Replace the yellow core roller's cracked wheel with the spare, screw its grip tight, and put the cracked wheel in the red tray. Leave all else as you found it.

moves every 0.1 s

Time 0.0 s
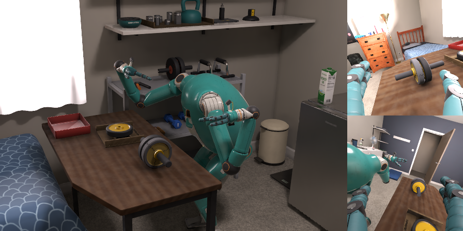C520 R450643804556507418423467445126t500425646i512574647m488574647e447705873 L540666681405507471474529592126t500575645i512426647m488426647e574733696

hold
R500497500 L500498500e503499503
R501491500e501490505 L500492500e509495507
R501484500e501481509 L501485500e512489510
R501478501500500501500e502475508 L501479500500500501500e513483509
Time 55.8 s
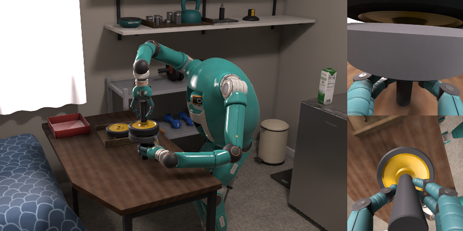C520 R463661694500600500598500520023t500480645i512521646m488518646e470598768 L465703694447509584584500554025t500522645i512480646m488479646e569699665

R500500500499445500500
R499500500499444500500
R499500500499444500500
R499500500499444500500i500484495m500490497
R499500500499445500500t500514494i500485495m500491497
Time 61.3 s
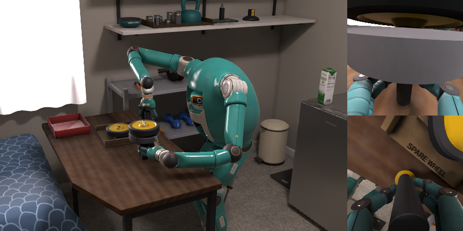C520 R464705774501600500413500548022t500480644i512521646m488517646e441620840 L465703694447509584584500554025t500522645i512480646m488479646e569699665

R500518500500507500500
R500511500
R500507500
R500503500
hold
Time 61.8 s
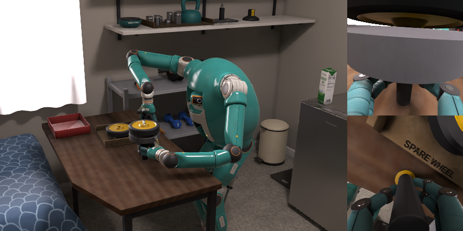C520 R464711774501600500416500554022t500480644i512521646m488517646e440624839 L465703694447509584584500554025t500522645i512480646m488479646e569699665

hold
Rt500515494i500487495m500493498
Rt500493503i500507502m500513503
Rt500456502i500539502m500553501
Rt500430490i500564493m500576488
Rt500434484i500565487m500563486
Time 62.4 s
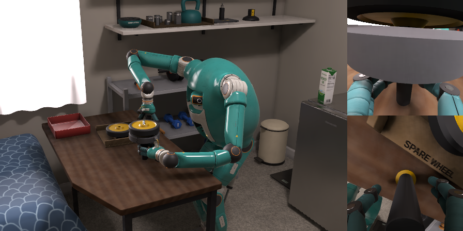C520 R464711774501600500416500554120t500431645i512564648m488572646e440624839 L465703694447509584584500554025t500522645i512480646m488479646e569699665

Rt500458482i500548481
Rt500478485i500527484m500520487
Rt500489491m500513491
hold
R500496500t500507506i500491505m500492504
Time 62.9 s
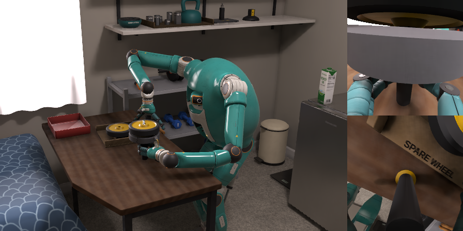C520 R464710774501600500416500554126t500399626i512601630m488602629e440624839 L465703694447509584584500554025t500522645i512480646m488479646e569699665

R500486500500499501500t500507506i500492504m500492504
R500473499500497501500t500506505
R500462498500496500500m500499500
R500455495499495500500
R500453489497495501500e507475503
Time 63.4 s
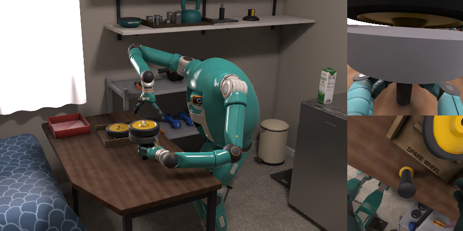C520 R464695773499600499413500549126t500406632i512593634m488593634e443615842 L465703694447509584584500554025t500522645i512480646m488479646e569699665

R500454481495495502500e505476497
R500456473494496502500e505479490
R500459469493496502500e504480487
R500460468493496502500
R500461465492496503500
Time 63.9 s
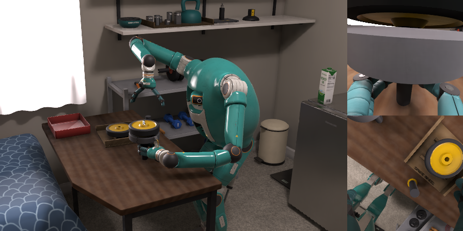C520 R464668757495599486409501541126t500406632i512593634m488593634e445603837 L465703694447509584584500554025t500522645i512480646m488479646e569699665

R500469462492495503500
R499477458493495502500
R499486454493495502500
R499494450493495503500e500499462
R500499448493495503500e501502459
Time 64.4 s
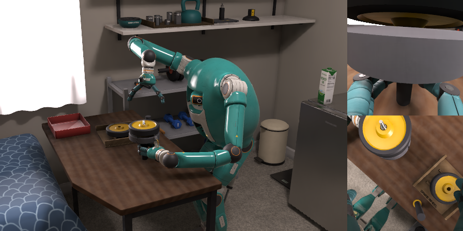C520 R464659731492596473405501532126t500406632i512593634m488593634e445601821 L465703694447509584584500554025t500522645i512480646m488479646e569699665

R500501447494495502500e502504460
R499502447493495502500e503506462
R499502448493495503500e505506462
R499502450494495503500
R499502455494496502500
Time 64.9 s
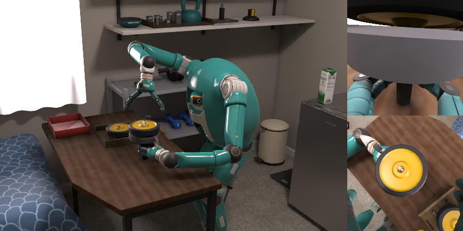C520 R464660706492593463403500523126t500406632i512593634m488593634e448604799 L465703694447509584584500554025t500522645i512480646m488479646e569700664

R499501464495497502500
R499501475496498502500
R500501488498499501500
hold
hold
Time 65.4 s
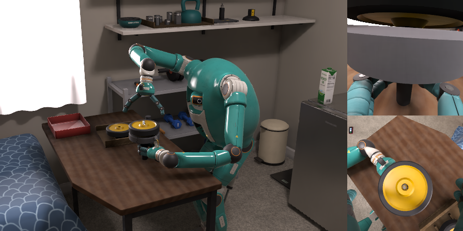C520 R464660694491591459402499519126t500406632i512593634m488593634e450606791 L465703694447509584584500554025t500522645i512480646m488479646e569700664

hold
hold
R500508500
R500516501
R501523501
R500525501t500502502i500497502m500497502
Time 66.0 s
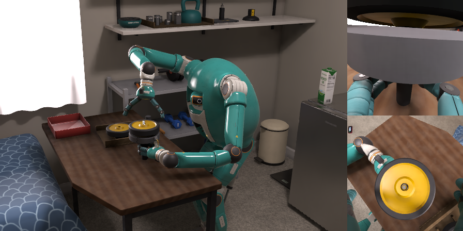C520 R464666694491590458402499519126t500406632i512593634m488593634e449609791 L465703694447509584584500554025t500522645i512480646m488479646e569700664

R500526500t500501501
R500523500t500506504i500493504m500494504
R501519500t500505504i500493505m500493505
R500513500t500510508i500489508m500488508
R500507500t500509507i500491507m500489508
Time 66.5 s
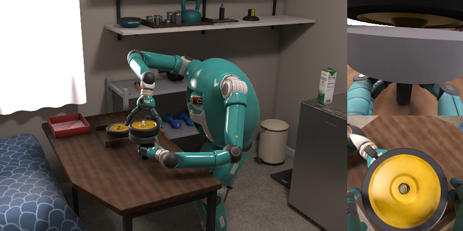C520 R464677694491591458402499519126t500411636i512586638m488587638e447615790 L465703694447509584584500554025t500522645i512480646m488479646e569700664

Rt500511507i500489507m500489507
Rt500505502i500498500m500498500
Rt500514506i500491503m500491503
R500500500t500524508i500483505m500483505
R499494500t500527509i500480507m500481507
R499486500t500527509i500479507m500480507
